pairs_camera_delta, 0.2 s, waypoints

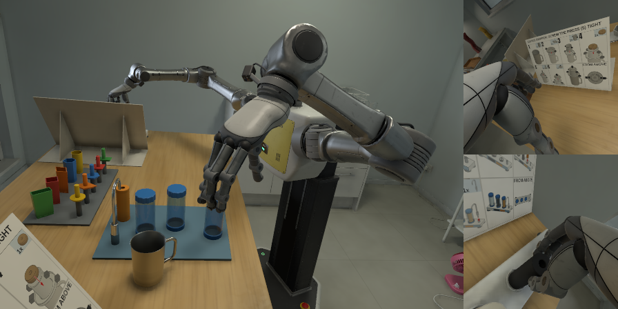R -580 -217 1564, -11 92 38, -90 7 -43, 31, tips 14 25 134, 26 73 135, 7 73 135, -11 47 60. L 3 49 496, -10 92 39, 62 -24 74, 104, tips 9 10 133, 25 -112 135, 6 -113 135, -11 -113 131. Base. Camera 601, 10 -92 -39

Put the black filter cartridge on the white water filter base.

R: position x=+0 y=+1 z=+0 rotation rx=+0.0 ry=-0.2 rz=-0.1 grip=-14 thumb thumb_x=-1 thumb_y=+5 thumb_z=-1 index index_x=+0 index_y=-2 index_z=+0 middle middle_x=+0 middle_y=-2 middle_z=-1 ring ring_x=+0 ring_y=-1 ring_z=+0 | L: position x=+0 y=+0 z=+0 | base forward=+0 left=+0 turn_left=+0.0
